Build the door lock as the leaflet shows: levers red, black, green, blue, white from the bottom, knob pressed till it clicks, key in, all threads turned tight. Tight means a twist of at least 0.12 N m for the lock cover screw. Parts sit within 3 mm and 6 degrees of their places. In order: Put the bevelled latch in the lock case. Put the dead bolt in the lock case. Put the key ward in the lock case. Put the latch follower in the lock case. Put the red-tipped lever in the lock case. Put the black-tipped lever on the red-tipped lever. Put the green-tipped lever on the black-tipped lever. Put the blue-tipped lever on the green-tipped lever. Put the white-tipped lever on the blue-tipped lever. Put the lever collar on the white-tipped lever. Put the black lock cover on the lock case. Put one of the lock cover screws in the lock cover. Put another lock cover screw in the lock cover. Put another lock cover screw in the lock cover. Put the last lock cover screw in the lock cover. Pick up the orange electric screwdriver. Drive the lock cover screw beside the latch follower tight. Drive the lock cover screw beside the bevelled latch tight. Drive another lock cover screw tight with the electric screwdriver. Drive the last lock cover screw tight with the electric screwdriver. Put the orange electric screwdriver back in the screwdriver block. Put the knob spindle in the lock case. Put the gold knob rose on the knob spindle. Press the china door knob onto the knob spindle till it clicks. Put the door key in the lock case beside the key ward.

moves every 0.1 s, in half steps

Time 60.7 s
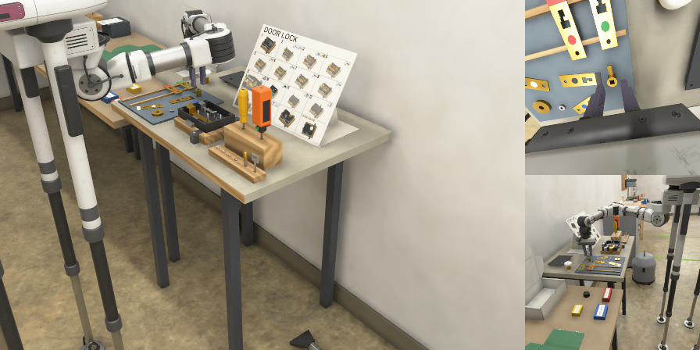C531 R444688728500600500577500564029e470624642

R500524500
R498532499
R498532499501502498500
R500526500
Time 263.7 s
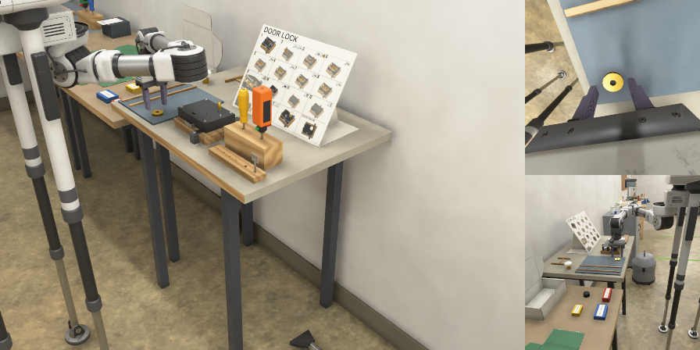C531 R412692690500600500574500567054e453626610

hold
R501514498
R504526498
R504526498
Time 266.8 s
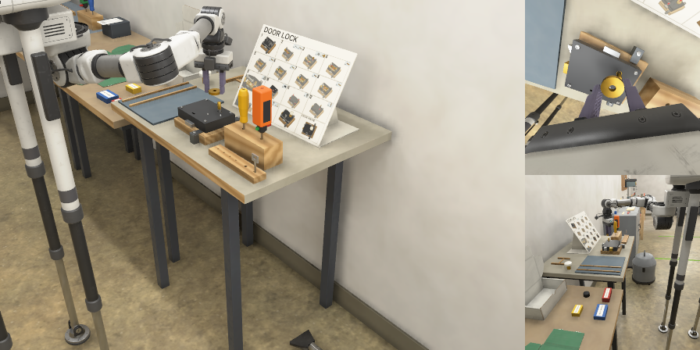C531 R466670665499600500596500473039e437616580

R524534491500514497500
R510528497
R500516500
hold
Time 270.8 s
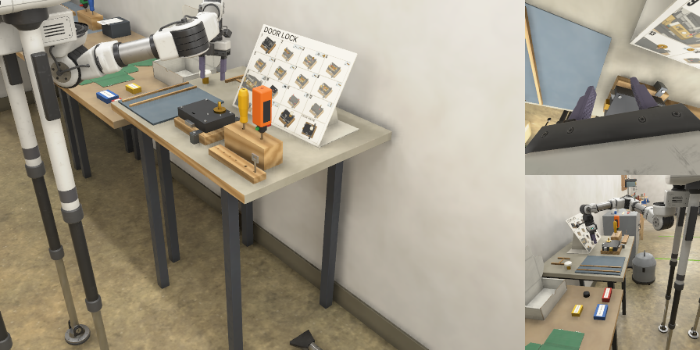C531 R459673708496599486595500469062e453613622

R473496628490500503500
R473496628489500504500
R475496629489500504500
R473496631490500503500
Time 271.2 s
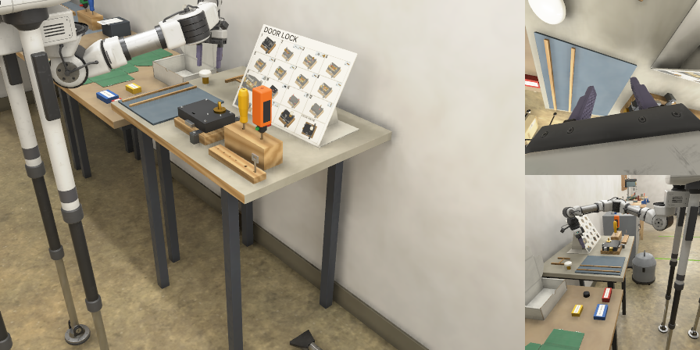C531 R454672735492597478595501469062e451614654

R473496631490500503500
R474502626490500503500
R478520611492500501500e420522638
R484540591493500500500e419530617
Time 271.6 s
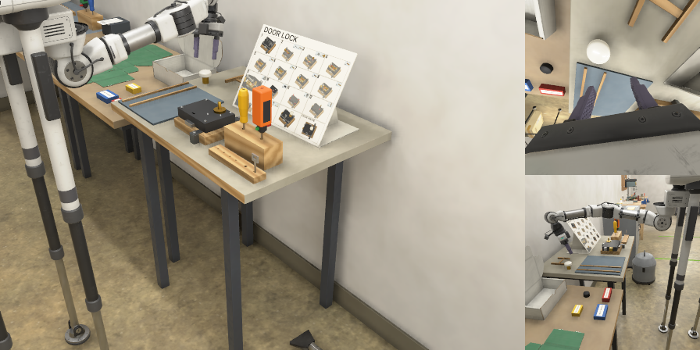C531 R448674759490595470595500469062e437618685

R493542552
R498536519
R504520501
hold
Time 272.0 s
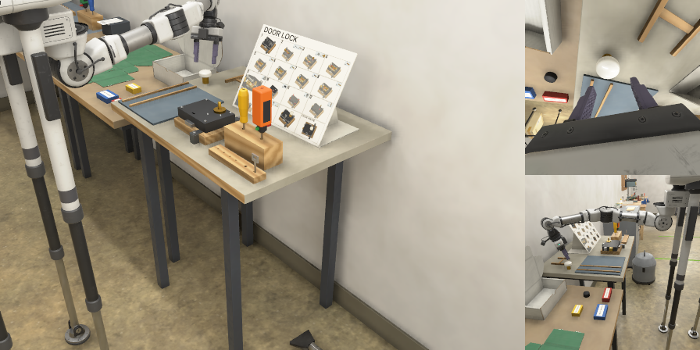C531 R447680763490595469595500469062e431623694

hold
hold
hold
R498522503
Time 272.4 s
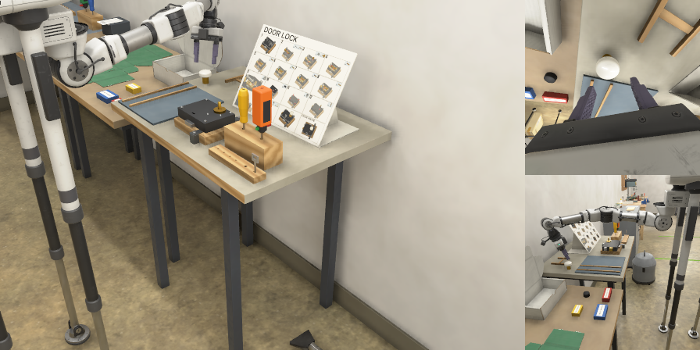C531 R447680763490595470595500469062e431623694

R494542508
R495548506
R498538503
R498538499
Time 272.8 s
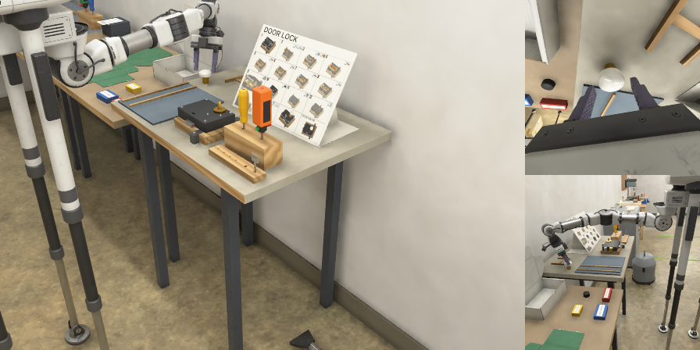C531 R447690764490595469595500469062e430627695

R500538500
R500532500
R500522500
R500510500
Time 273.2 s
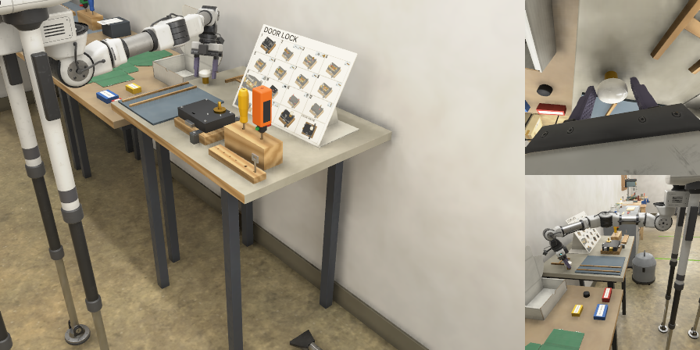C531 R447696764490595469595500469062e431630695

hold
hold
R500500500500498500460
R500500500500498500460
R500500500500500500460
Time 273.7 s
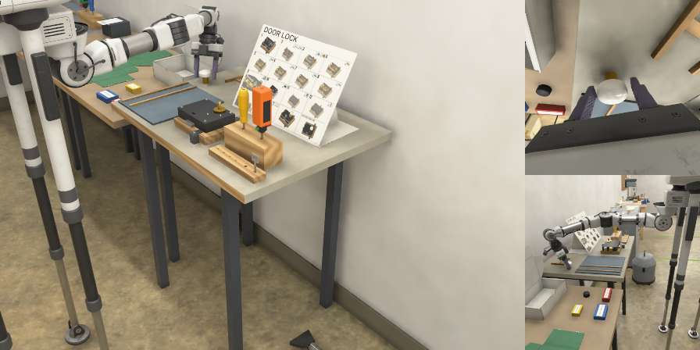C531 R447696764491595469595500469062e431630695

hold
hold
R500500500500500500460
R500500500500500500490
R500500500500500500490
R500500500500500500490
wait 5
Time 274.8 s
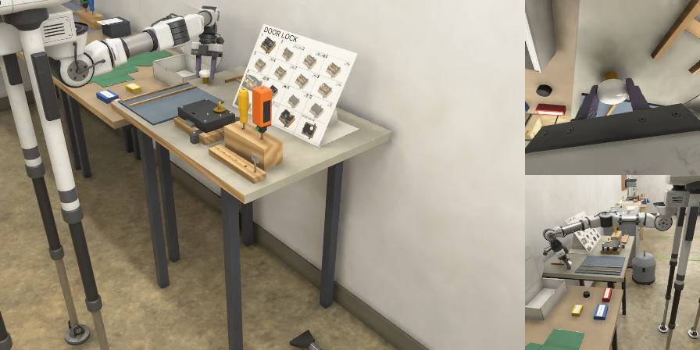C531 R447696764490595470595500469047e431630695

R501484498
R502466491
R507446465
R512436434
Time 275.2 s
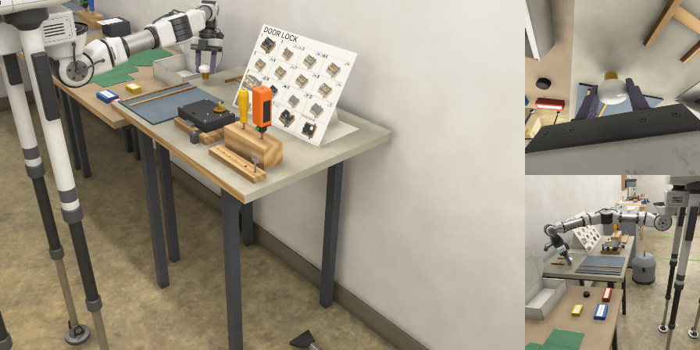C531 R447688760491595470595499469047e434626691

R521442406
R523456387
R525466378
R524468375498500503500
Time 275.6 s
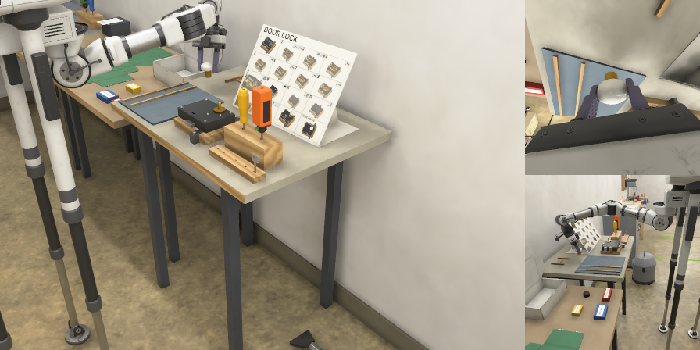C531 R452679737491595470595499469047e447617668

R524468375
R526468377
R525468378
R525468378
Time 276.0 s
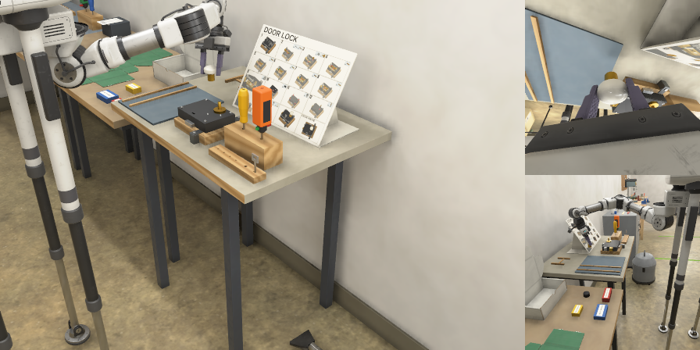C531 R457673715490595470595500469047e452610643

R523468377
R525468378
R525468378
R525468378
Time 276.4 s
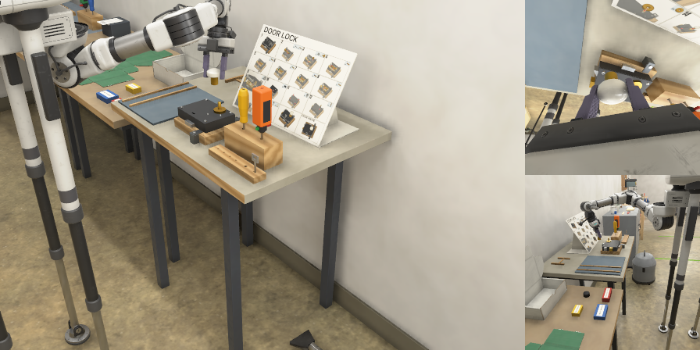C531 R463666687490595470595500469047e450604619

R526472377
R524482383
R517508408
R512532438
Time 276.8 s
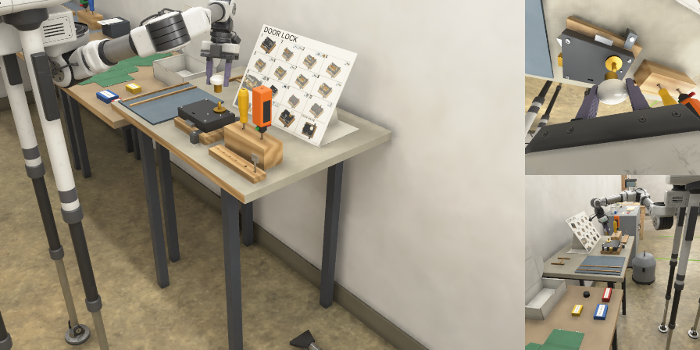C531 R467665665490595470595500469047e443602599

R507538470
R503530490
R500516500
hold
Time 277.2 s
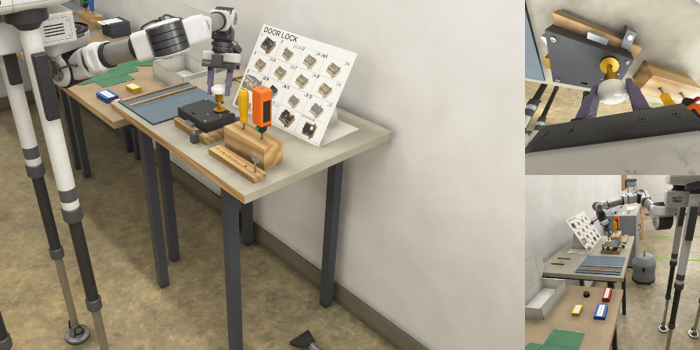C531 R468670662490595469595500469047e443605596

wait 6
R500500503
R500504503
R499510502
R498512499
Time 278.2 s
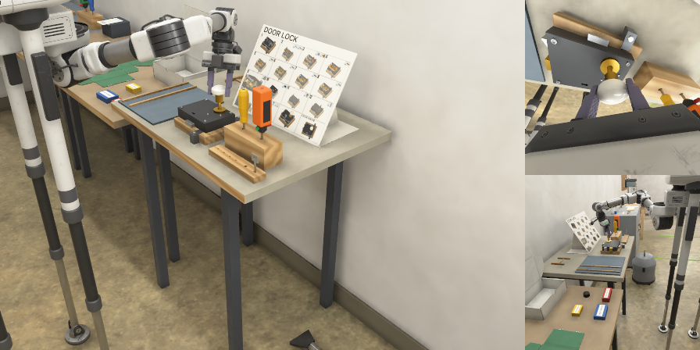C531 R468671663490595469595500469047e443605596

R500510500
R500506500
hold
hold
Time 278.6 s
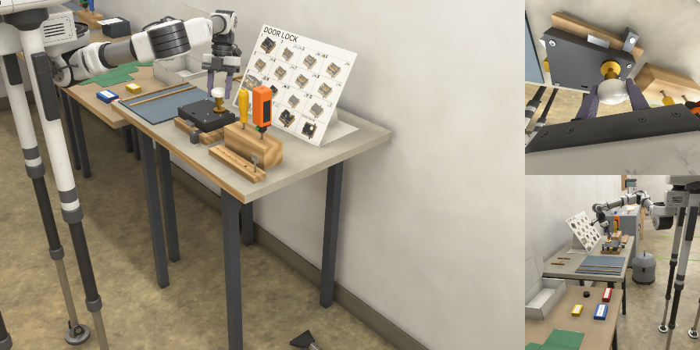C531 R467673663490595469595500469047e444606596

hold
R500506500
R500514500
R500520500
R500518500
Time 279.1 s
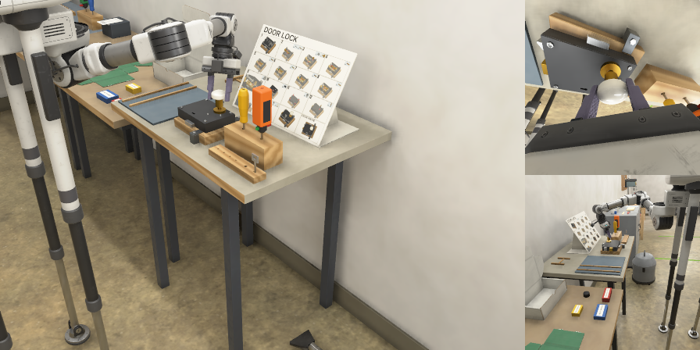C531 R468675663490595469595500469047e444607596

R500512500
R500508500
R500506500
R500504500
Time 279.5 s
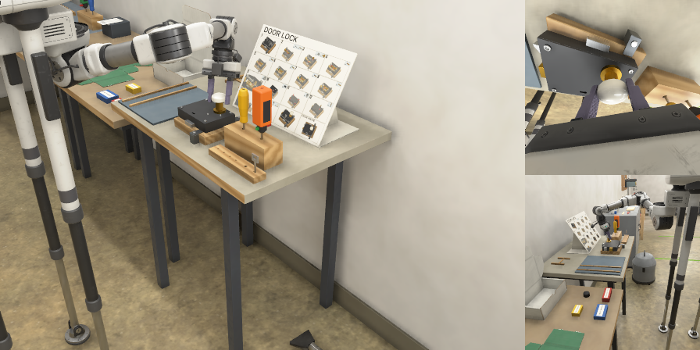C531 R468677663490595469595500469047e444608596

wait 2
R501508498
R500514497
R500518497
R500522497
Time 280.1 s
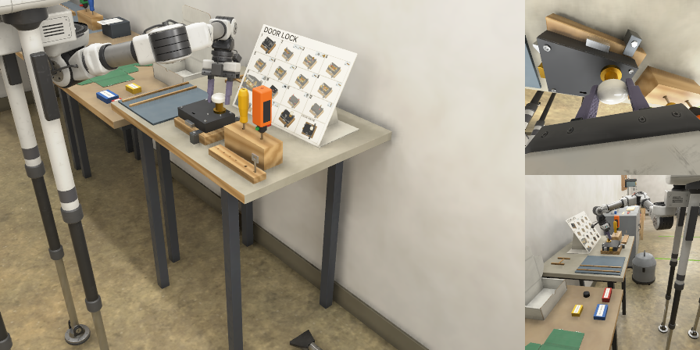C531 R468678663491595469595499469047e445608596

R500522497
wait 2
R500514497
R501508498
R500504500
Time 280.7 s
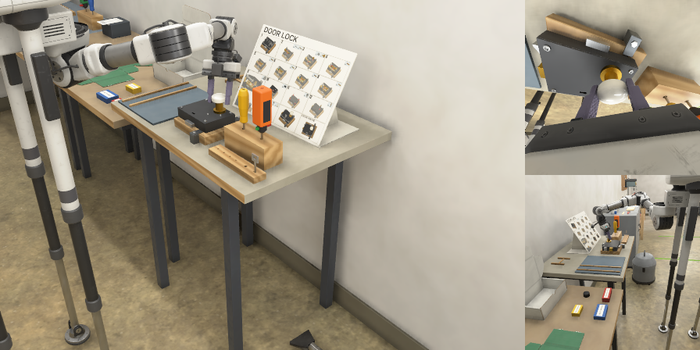C531 R468678663490595469595500469047e444608596

R500500500499502502510
hold
R500500500500500500500
hold
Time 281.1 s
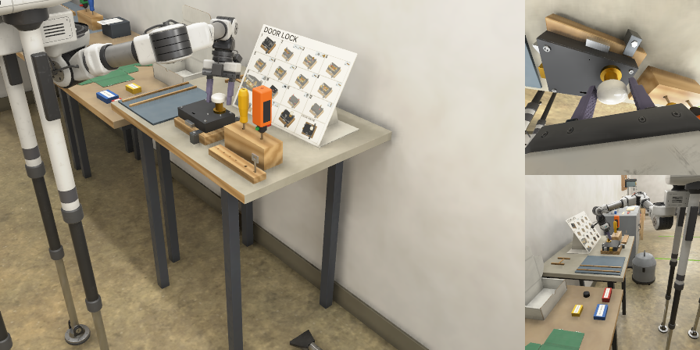C531 R468678663490595469595500469057e445608596

hold
hold
R500484500
R501464498
R502432497
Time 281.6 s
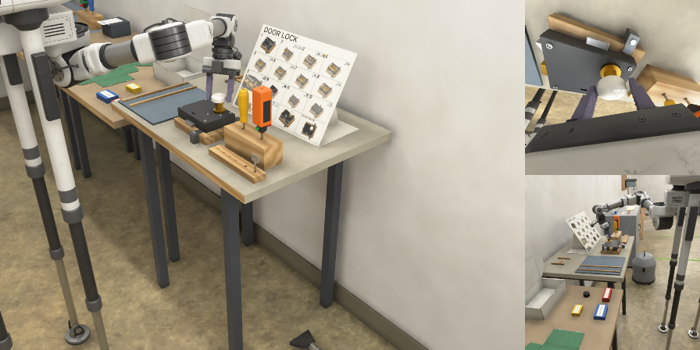C531 R468674663490595469595500469057e444606596

R504408491500498500460
R513398467503488500460
R523406440507478500460
R534428413512468501500
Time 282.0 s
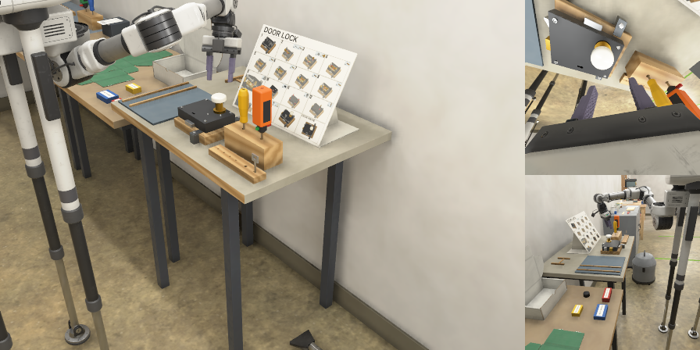C531 R470654656493595471597500477052e437598591

R540450397513462500463
R544464390514460498500
R545466388514458498500
R543466387513458500500
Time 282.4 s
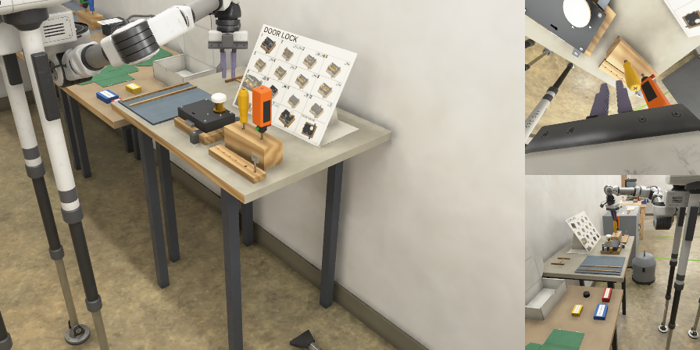C531 R479645634501598480600500505015e426601573

R542466389513458502500
R542468389512458504500e451502458
R542466389512458504500e457492470
R542464389512458504500e473500479
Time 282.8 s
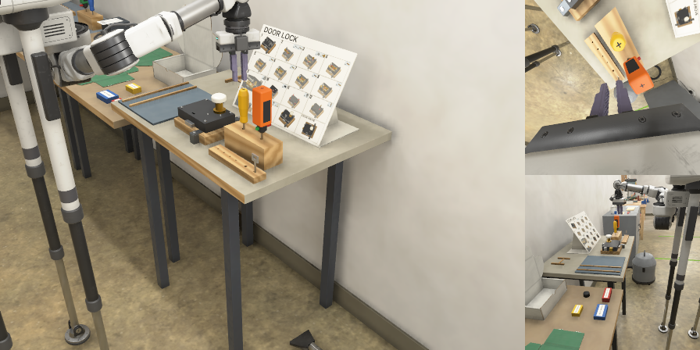C531 R488638610503599490594501534015e416603564

R541470390512458507500e487514485
R536494399511460506500e490506490
R531520413509464504500e489504492
R520550440506478502500e494518488
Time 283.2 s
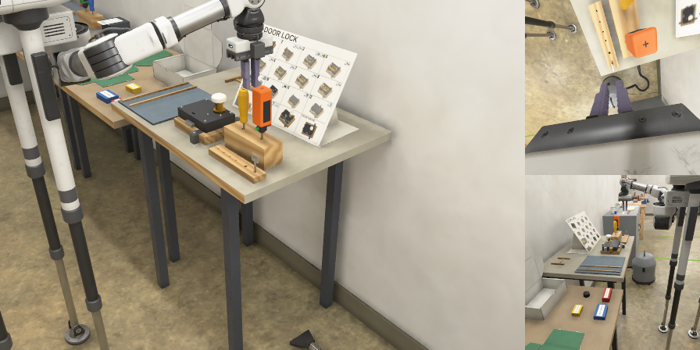C531 R495636589500600499581501559015e413604561

R511574468
R504590491500498500500
R501592498
R500590500
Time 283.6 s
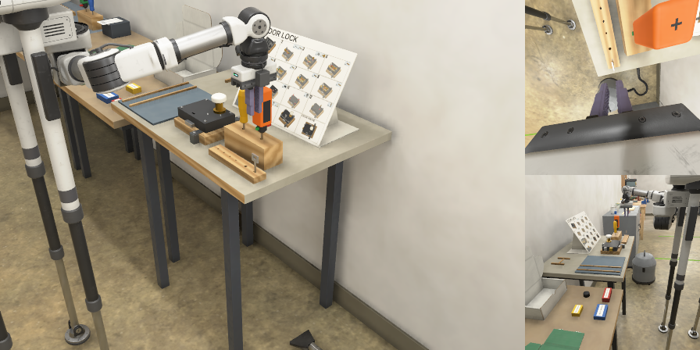C531 R496653585499600500578500562015e412613558

R500590500
R500590500
R499584502
R499564502
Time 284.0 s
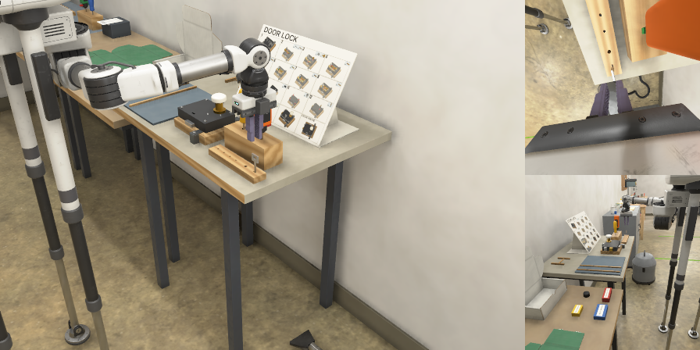C531 R496672585500600500578500562015e412622555

R500540500
R500516500
hold
R500500500
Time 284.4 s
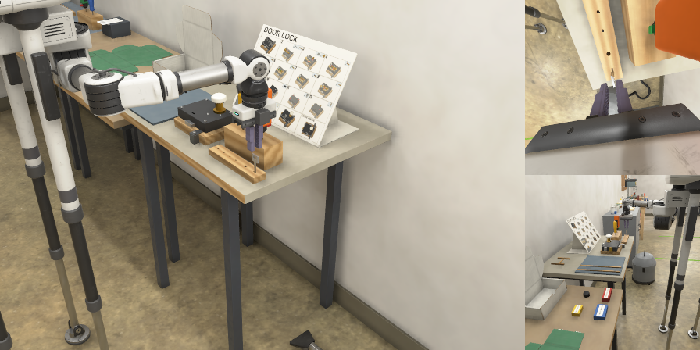C531 R496677585500600500578500562015e412625555

R500500500
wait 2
R500512500
R500526500
R500536500
R502538501
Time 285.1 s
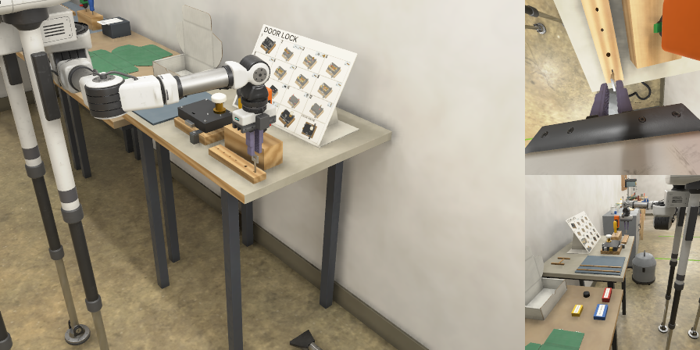C531 R496681585500600500578500562015e412627554

R502530501
R502520501500498500500
hold
R500502500
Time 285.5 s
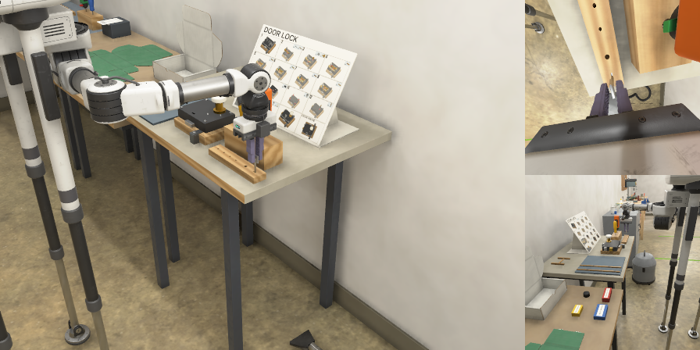C531 R497686585500600500578500563015e412629554

hold
R500500500500500500486
hold
hold
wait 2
